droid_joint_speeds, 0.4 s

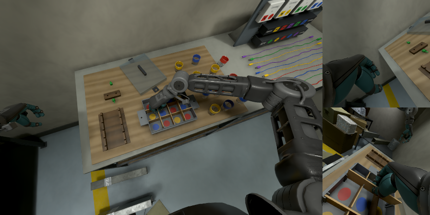R joints 69 48 -88 105 99 -49 -44, 461 -86 87, 0 3 -100, 1 100 3, 0, tips 15 40 124, 23 54 125, 7 53 125, -10 43 55. L joints 65 81 -68 109 67 -56 32, 546 420 200, 0 0 -100, -100 1 0, 27, tips 15 -26 124, 23 -68 125, 6 -68 125, -10 -40 66. Torso joints 416. Base. Camera 216 -20 697, 38 -14 -91, -33 -94 0

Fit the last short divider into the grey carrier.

[-0.04, -0.02, -0.01, -0.03, -0.02, 0.03, -0.03, 1.00, 0.000, 0.000, 0.000, 0.000, 0.000, 0.000, 0.000, 0.000, 0.000, 0.000, 0.000, 0.000, 0.00, 0.00, 0.00, 0.00, 0.00, 0.00, 0.00, 0.71, 0.000, 0.000, 0.000, 0.000, 0.000, 0.000, 0.000, 0.000, 0.000, 0.000, 0.000, 0.000, 0.000, 0.000, 0.000, 0.000]
